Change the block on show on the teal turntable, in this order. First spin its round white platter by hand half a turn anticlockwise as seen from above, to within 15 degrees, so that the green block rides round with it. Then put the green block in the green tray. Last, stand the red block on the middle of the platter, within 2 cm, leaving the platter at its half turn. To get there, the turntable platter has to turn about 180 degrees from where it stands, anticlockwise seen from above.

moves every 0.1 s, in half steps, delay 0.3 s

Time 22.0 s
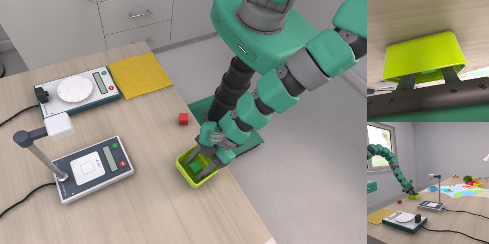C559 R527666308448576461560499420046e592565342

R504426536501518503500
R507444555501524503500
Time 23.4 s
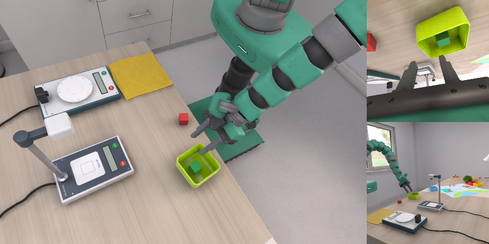C559 R528649321441576472542500409046e598548348

R502498505500502500511e470484494
R504498536500514500500
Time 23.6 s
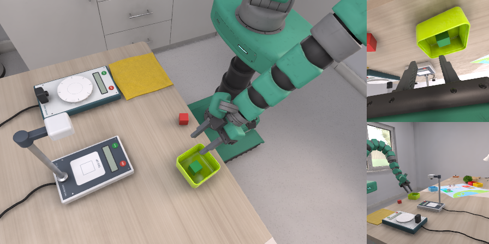C559 R528649322441576473542500409046e596546347

R508498569499526502500
R509500586499532502500
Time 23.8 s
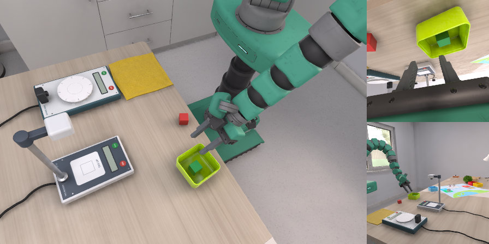C559 R528649322441576473541500409046e593544346

R505506591500534500500
R500512591500532500500
